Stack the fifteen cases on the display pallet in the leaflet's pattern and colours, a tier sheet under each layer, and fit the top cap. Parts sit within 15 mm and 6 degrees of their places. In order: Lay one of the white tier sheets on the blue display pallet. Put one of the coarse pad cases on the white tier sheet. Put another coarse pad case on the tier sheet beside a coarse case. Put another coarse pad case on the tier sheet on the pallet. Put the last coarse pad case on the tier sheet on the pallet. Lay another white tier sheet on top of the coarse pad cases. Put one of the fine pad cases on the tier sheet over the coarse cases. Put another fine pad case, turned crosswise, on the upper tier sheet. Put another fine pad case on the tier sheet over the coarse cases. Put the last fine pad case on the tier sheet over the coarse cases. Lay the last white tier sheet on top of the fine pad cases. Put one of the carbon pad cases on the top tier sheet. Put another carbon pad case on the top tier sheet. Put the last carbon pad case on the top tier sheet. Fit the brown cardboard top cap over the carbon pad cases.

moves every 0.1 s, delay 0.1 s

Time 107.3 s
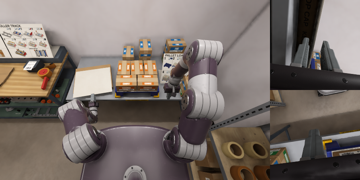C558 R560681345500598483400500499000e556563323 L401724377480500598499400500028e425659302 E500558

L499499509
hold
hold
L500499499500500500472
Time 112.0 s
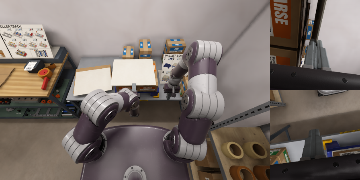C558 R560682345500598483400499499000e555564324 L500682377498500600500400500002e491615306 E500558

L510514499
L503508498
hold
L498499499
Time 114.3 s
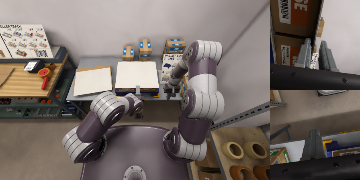C558 R560682345500598483400499499000e555564324 L505689374499501600500400501021e494622304 E500558

L499499485
L499499487
L499499490
L499499494
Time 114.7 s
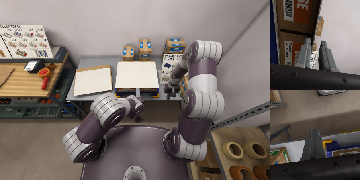C558 R560682345500598483400499499000e555564324 L505689369499501600500400501021e495621301 E500558

hold
hold
L499499499500500500479
hold
hold
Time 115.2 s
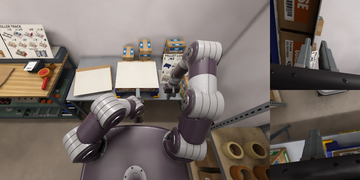C558 R560682345500598483400499499000e555564324 L505689368499501600500400501000e496621301 E500558

hold
L499499500
L499498504
L499497508
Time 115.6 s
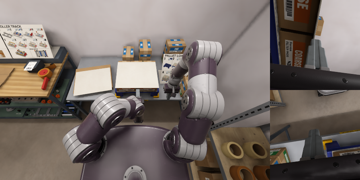C558 R560682345500598483400499499000e555564324 L504688369499501600500400501000e495621302 E500558

L499498510
L499499512
L499499512
L500499511
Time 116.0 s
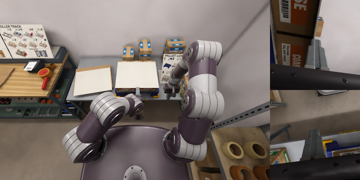C558 R560682345500598483400499499000e555564324 L504688375499500600500400500000e494622304 E500558

L499499511
L499498508
L499493499
L499486491
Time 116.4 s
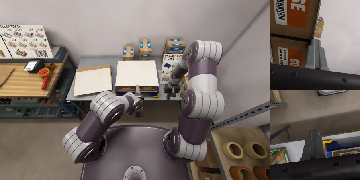C558 R560682345500598483400499499000e555564323 L504687378499501600500400501000e493621306 E500558

Re500500499 L499480490e499482493
L500477493
L499484497501500500500
hold
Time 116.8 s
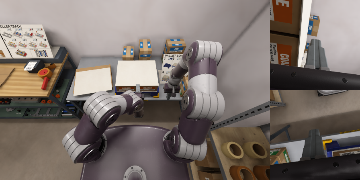C558 R560682345500598483400499499000e555564324 L505679375499501600500400501000e493613304 E500558

hold
hold
R496497506502501500500 L499498502497501500500
R492494514504502500500 L498497507494502499500
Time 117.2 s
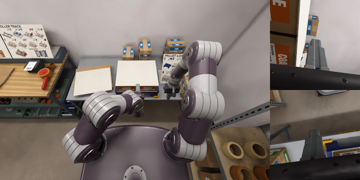C558 R559682346499599484400499500000e555564323 L504679376499502600500400502000e492612304 E500558

R487491523507503500500 L495496513490503498500
R484489531509503501500 L493495517487503496500
R482487536511504501500 L493494519485502494500
R482487537511504501500 L493494520484502492500
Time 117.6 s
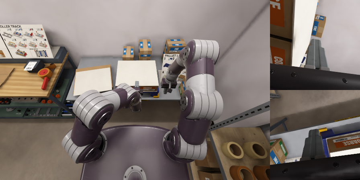C558 R554678357498600494400499503000e552563323 L503678382504517599496402517000e489604307 E500558

R483487536511504500500 L493494520484501490500
R484488535510503500500 L494493519484500488500
R485489533510503501500 L494493518485500487500
R485489531509503501500 L494493518486499487500
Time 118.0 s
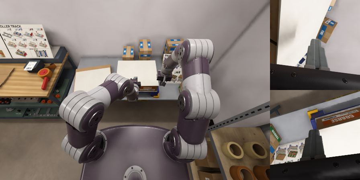C558 R546673374498599511400497509000e547563324 L500675392510540591478411541000e479590312 E500558

R487489529509503500500 L494494517486498487500
R487490528509502500500 L495493516487497486500
R488491526508502500500 L495494515487497486500
R489491525507502500500 L495494515488497486500
